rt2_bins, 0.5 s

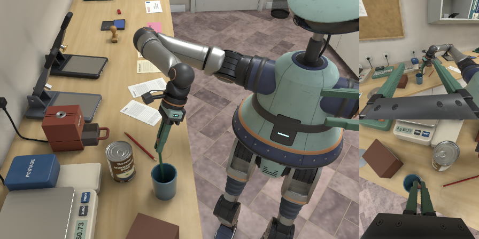R 387 -318 171, 43 -12 -90, -66 -72 -22, 7. L 315 67 430, 24 -97 -7, -97 -24 5, 80. Camera 879 0 847, -64 -33 -69, -45 89 0

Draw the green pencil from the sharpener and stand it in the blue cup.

0 128 128 124 128 128 128 255 128 128 128 128 128 128 0
